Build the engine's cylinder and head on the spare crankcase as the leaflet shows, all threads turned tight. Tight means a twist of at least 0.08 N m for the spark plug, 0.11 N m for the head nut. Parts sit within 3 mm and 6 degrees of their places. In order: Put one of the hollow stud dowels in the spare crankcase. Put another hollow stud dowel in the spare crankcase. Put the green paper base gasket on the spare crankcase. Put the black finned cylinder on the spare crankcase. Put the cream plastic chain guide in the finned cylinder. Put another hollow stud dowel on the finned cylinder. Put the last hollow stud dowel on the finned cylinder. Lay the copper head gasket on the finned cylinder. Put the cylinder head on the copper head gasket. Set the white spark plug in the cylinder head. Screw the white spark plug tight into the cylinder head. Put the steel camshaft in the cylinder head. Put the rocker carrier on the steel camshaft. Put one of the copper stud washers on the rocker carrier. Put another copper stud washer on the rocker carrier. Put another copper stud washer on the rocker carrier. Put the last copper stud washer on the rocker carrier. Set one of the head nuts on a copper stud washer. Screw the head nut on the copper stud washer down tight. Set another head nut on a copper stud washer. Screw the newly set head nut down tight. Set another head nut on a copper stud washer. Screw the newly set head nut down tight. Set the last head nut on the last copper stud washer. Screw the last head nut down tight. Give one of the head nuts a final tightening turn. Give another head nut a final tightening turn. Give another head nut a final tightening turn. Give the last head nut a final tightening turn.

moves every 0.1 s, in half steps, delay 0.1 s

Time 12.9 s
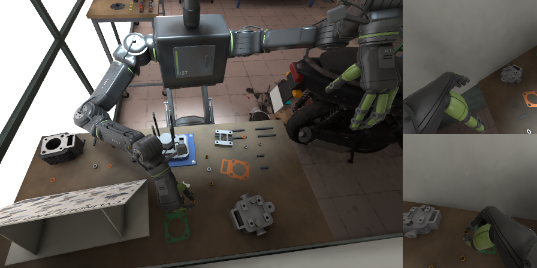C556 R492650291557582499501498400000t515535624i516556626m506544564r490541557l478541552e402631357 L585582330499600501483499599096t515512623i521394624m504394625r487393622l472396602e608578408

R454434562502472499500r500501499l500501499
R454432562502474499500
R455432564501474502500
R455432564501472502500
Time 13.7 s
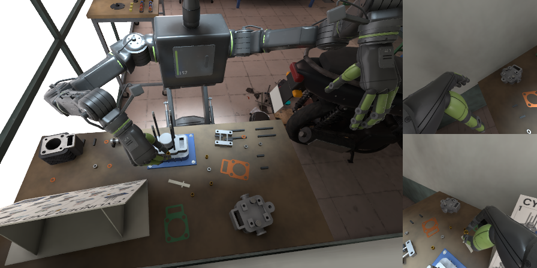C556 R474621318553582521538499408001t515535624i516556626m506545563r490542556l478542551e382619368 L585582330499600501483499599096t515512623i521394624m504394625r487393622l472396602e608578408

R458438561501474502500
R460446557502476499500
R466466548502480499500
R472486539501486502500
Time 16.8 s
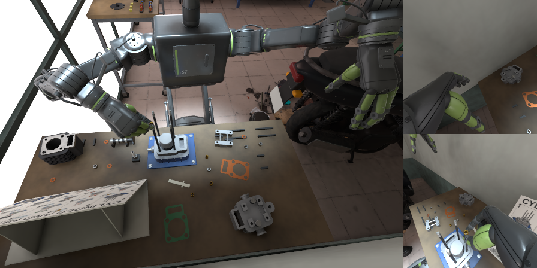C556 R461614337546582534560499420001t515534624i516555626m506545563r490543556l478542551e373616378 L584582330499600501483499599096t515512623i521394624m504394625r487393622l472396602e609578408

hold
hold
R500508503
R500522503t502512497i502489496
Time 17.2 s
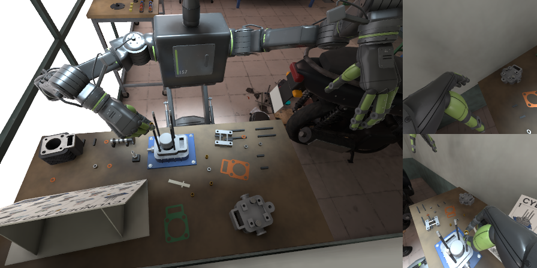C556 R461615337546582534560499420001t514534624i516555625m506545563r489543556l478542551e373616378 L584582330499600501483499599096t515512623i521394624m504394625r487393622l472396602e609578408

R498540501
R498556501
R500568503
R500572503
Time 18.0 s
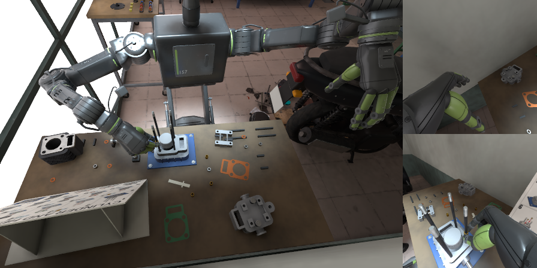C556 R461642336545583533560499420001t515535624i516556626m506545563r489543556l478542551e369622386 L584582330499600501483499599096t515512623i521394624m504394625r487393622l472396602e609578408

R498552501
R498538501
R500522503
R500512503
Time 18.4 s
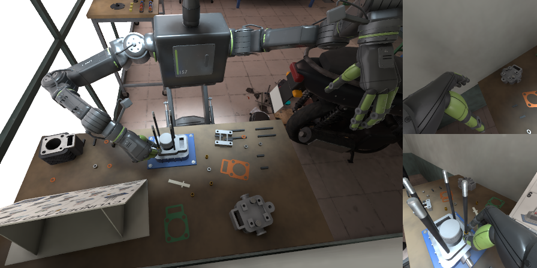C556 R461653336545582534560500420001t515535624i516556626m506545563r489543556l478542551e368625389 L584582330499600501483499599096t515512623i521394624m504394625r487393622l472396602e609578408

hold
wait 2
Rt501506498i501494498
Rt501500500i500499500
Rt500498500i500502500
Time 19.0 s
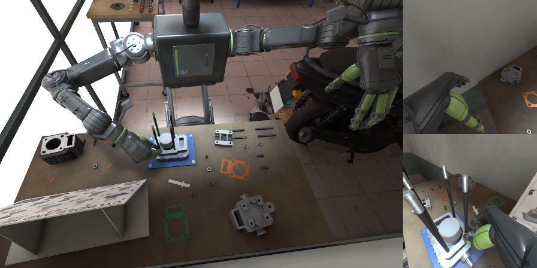C556 R461654336545583534560500420001t515535624i516556626m506545563r489543556l478542551e368625389 L584582330499600501483499599096t515512623i521394624m504394625r487393622l472396602e609578408

Rt500496500i500504500
Rt500496500i500504500
hold
Rt500499500i499503500m500499504r500498503l501498503
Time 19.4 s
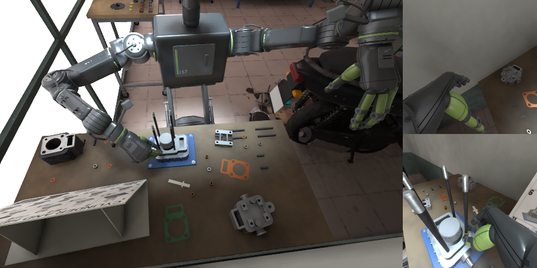C556 R461654337545583534560500420006t515531624i516560626m506545563r489543556l478542551e368625389 L584582330499600501483499599096t515512623i521394624m504394625r487393622l472396602e609578408

Rt500501500r501497504l500499503
Rm500499508r500498507l501498506
Rr500499505l500499503
Rr500500504
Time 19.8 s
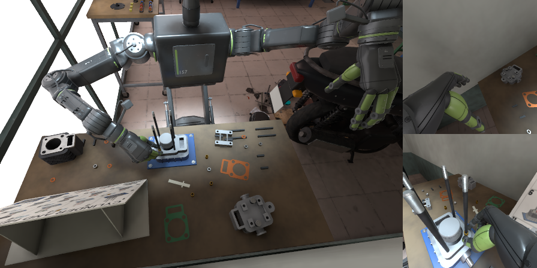C556 R461654336545583534560500420008t515531624i515563626m506544567r490540560l478540554e368625389 L584582330499600501483499599096t515512623i521394624m504394625r487393622l472396602e609578408

Rm500500502l500500502
Rm500500502r500500502
R501494502m500500502r500500502
R501490502m500500502l501500502
R501486504
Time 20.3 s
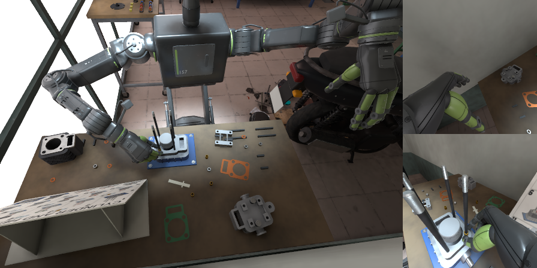C556 R461653336545583534560500420007t515531624i515563626m506543573r490540565l478540558e368625389 L584582330499600501483499599096t515512623i521394624m504394625r487393622l472396602e609578408

R501488504
R500490503
hold
hold
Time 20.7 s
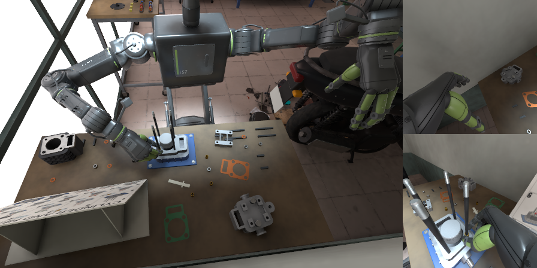C556 R461651337545583534560500420007t515531624i515563626m507543574r490540566l479540559e368625389 L584582330499600501483499599096t515512623i521394624m504394625r487393622l472396602e609578408

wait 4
Rt500505500i501494500
R501500502
Rt500505500
Rt500504499i501494498
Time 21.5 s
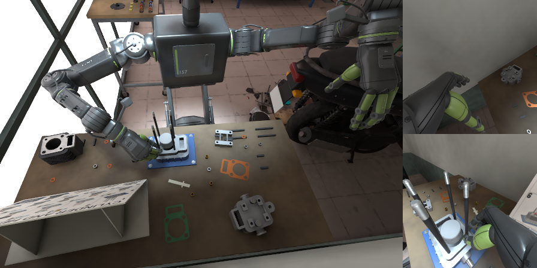C556 R461651337545583534560500420001t515535624i516558626m507543574r490540566l479540559e368625389 L584582330499600501483499599096t515512623i521394624m504394625r487393622l472396602e609578408

Rt500502500i500499500
Rt499502500
Rt499503500i499501500
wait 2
R498500501t500503499
R500504500
R501506502t500503499
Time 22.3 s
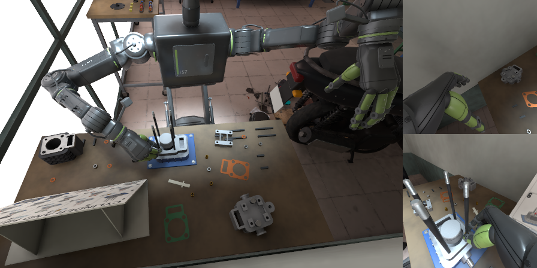C556 R461651337545583534560500420000t515536625i516557626m507543574r490540566l479540559e368625389 L584582330499600501483499599096t515512623i521394624m504394625r487393622l472396602e609578408

R501510502
R501512502i500499500
R501512502t498504499
R501512502
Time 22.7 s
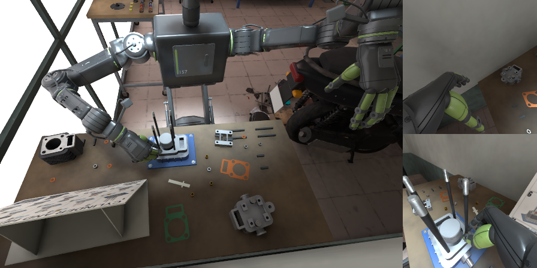C556 R461653337545583533560499420000t516536625i516558626m507543574r490540566l479540559e368625389 L584582330499600501483499599096t515512623i521394624m504394625r487393622l472396602e609578408

R501508502t499505498
R501506502i500497499
R501508502t499506498
R501510502i501496499
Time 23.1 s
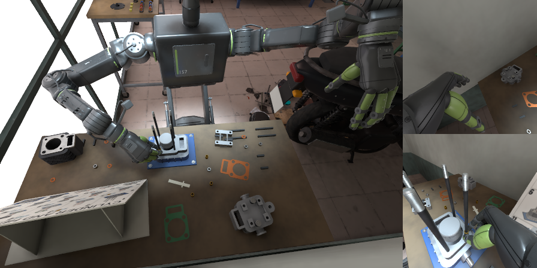C556 R461654337545583533560499420000t515535624i516558626m507543574r490540566l479540559e368626389 L584582330499600501483499599096t515512623i521394624m504394625r487393622l472396602e609578408

R501512502
R502514503t498507498
R502516503i500496499
R502520503
R502522503t497508498
R502524503
R502526503t496509498i500496498
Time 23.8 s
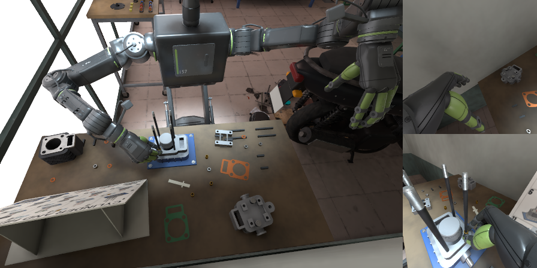C556 R461654336546583533560498420000t516535624i516557626m507543574r490540566l479540559e368626389 L584582330499600501483499599096t515512623i521394624m504394625r487393622l472396602e609578408

R502528503i500495498
hold
R505528504t495509498
hold
Rt494509497
Rt493510497
hold
R505526504t492503497i499501499
R504512502t492502497i499502499
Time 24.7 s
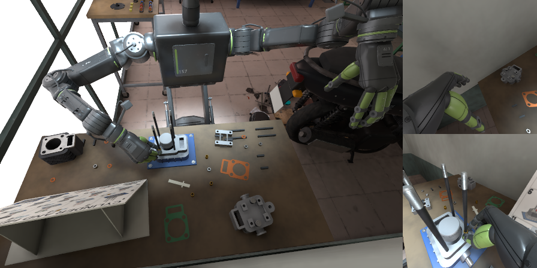C556 R461654336546582533560499420000t517536625i516557625m507543574r490540566l479540559e368626389 L584582331499600501483499599096t515512623i521394624m504394625r487393622l472396602e609578408

R502498503t491501497i499503499
R501494502t492501498i499503500
Rt494500499i499503500
R500494500t497498500i499503501
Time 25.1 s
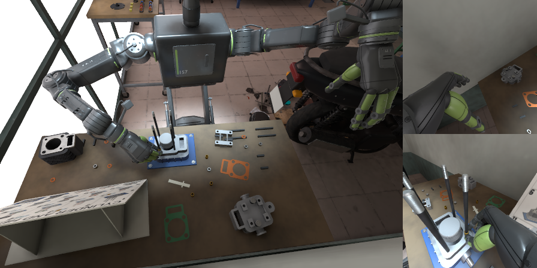C556 R461654337545583534560500420001t511536622i516560624m507543574r490540566l479540559e368626389 L585582330499600501483499599096t515512623i521394624m504394625r487393622l472396602e609578408

R501490502t499497501
R502486503t503496502i500501501
R502486503t505497502e498490497
R502488503t505498501
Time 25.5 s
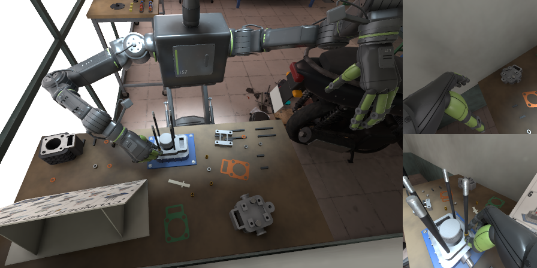C556 R461652337545583534560500420006t511533624i515563626m507543574r490540566l479540559e368626389 L584582330499600501483499599096t515512623i521394624m504394625r487393622l472396602e609578408

R502490503
hold
hold
hold
hold
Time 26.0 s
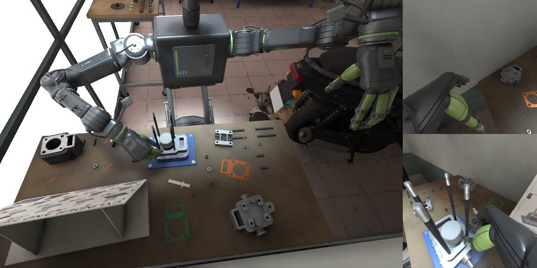C556 R462651337545583534560500420007t514531624i515563626m507543574r490540566l479540559e368624388 L584582330499600501483499599096t515512623i521394624m504394625r487393622l472396602e608578408

hold
R497502502t500505500i500494500
R496506501
hold
Rt501504499i501494498
R500500503t501507498i501491497m500500498r500500498l500500499
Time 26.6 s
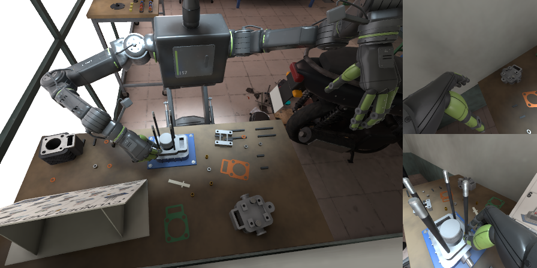C556 R461652337545583534560500420000t515535624i516558626m507543574r490540566l479540559e368624389 L584582330499600501483499599096t515512623i521394624m504394625r487393622l472396602e608578408

Rm500500497r500500497l500500497
Ri501494498m500500497
Rm500500497r500500497
Rm500500497l500500498
Rr500501498
R500502503
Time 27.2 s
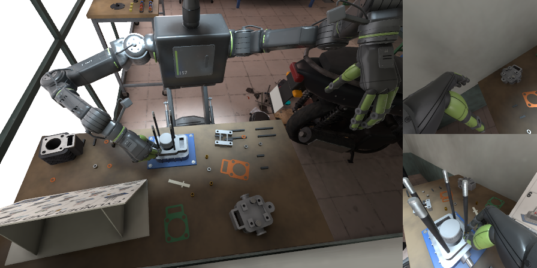C556 R461652337545583533560500420000t515537624i516555625m507544569r490540562l478540556e367624389 L584582330499600501483499599096t515512623i521394624m504394625r487393622l472396602e608578408

R500506503
R500510503
R501514504
R501516504
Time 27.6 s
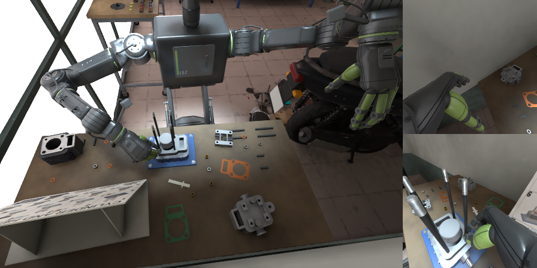C556 R461653336546583533560499420000t516537624i516555625m507544569r490541561l478540555e367624389 L584582330499600501483499599096t515512623i521394624m504394625r487393622l472396602e608578408

R501514504
R501516504t499507498
R502516506
R505512506
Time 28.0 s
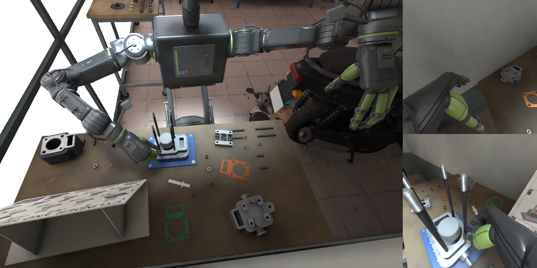C556 R461654336546583533560499420000t515537624i516555625m507544569r490541561l478540555e367625389 L584582330499600501483499599096t515512623i521394624m504394625r487393622l472396602e608578408

R505512506
R505514506
R505516506
R505518506
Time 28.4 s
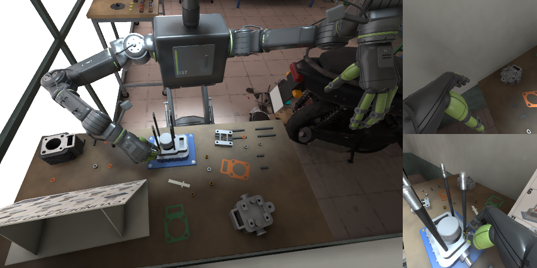C556 R460654336546583533560499420000t516537624i516555625m507544569r490541561l478540555e367625389 L584582330499600501483499599096t515512623i521394624m504394625r487393622l472396602e608578408

R505520506
R506522505t499506498i501493498m500500499
R508524507
R506526508
R506528508
R506530508
R506532508
Rm500500501
hold
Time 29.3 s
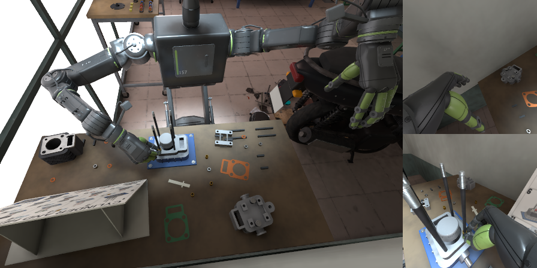C556 R460655336547582532559498420000t517536624i517554625m507544568r490541561l478540555e367625389 L584582331499600501483499599096t515512623i521394624m504394625r487393622l472396602e608578408

hold
R504514505t499503499i500497499
R502500503t500501500i500500501m500500499
R501498502t500498500i500502500
R501496502t501496500i500504500
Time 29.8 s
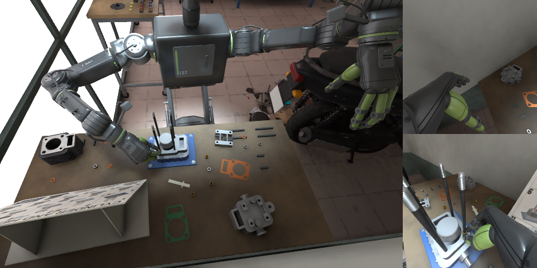C556 R460654336545583534560500420000t517535624i516555625m507544568r490541561l478540555e368625389 L585582330499600501483499599096t515512623i521394624m504394625r487393622l472396602e608578408

R501494504
R504488505
R504486505t499500500i500503500m500500501r500500501l500500501
R504484505t499500500i499504500m500499503r500500502l500500502
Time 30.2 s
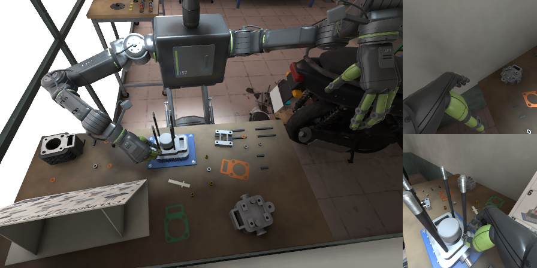C556 R461653336545583534560500420004t517532624i516558625m507544568r490541561l478540555e368625389 L585582330499600501483499599096t515512623i521394624m504394625r487393622l472396602e608578408

R502486506t498500500m500500505
R501490504r500500502l500500502
Rt499499501r500500502
R501496502i499501501m499500502r500500502l501500502
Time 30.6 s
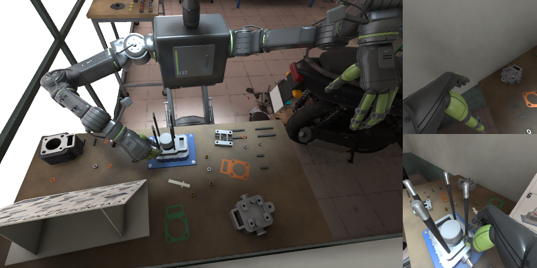C556 R461651337545583533560500420006t516532624i516562625m507543573r490541563l478540557e368624389 L584582330499600501483499599096t515512623i521394624m504394625r487393622l472396602e608578408

Ri500501500r500500502
hold
Rr500499501l500499501
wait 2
R500504503t500506500i500497501
R498510501
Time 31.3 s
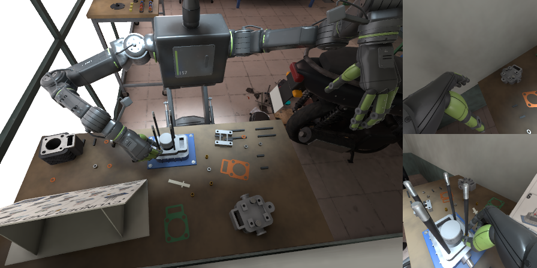C556 R461651337545583534560500420007t515531625i516563625m506543574r490540566l478539560e368624388 L584582330499600501483499599096t515512623i521394624m504394625r487393622l472396602e608578408

Rt499506500i500495500
Rt500504499i501495499
R500498503t500508497i501492497m500500498r500501498l500501499
Rt500509497i501492498m500500497r500500497l501501498
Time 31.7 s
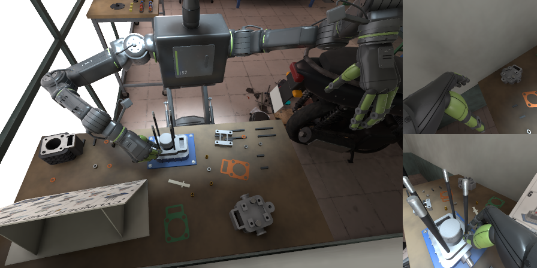C556 R461652337545583534560500420000t516536625i516558626m506543574r490540566l478539560e368625389 L584582330499600501483499599096t515512623i521394624m504394625r487393622l472396602e608578408

Rr500500497l501500497
Ri501494498m501500497r500500497l501500497
Rt501508498i501494498m501500497r500500497
R501500502m500500497r500500497l500500498
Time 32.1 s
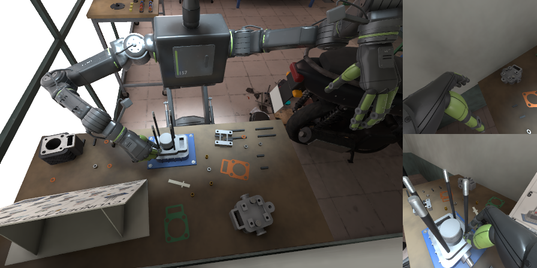C556 R461652337545583533560500420000t515537624i516556625m506544571r490540562l479539556e368625389 L584582330499600501483499599096t515512623i521394624m504394625r487393622l472396602e608578408

R501504502i501495498m500500497r500500497l500500498
R501508502m500500497r500501498l500501498
R501510502m500500497r500501498l500501498
R501514502t499507498m500501498
R502516503t499508498r499501499
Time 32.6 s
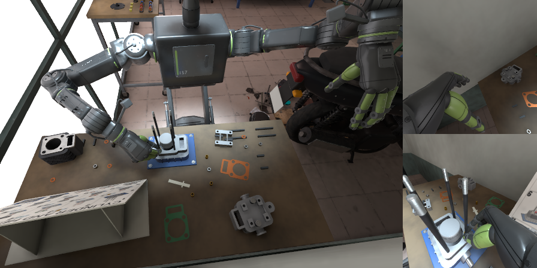C556 R461653336546583533560499420000t517537625i517555625m507544566r490541559l479540553e367625389 L584582330499600501483499599096t515512623i521394624m504394625r487393622l472396602e608578408

R502516503i500496499m500500501r499501501l500500501
R504518505t498509497
R504520505m500499502r500500502
R504514505i501494498l501500501
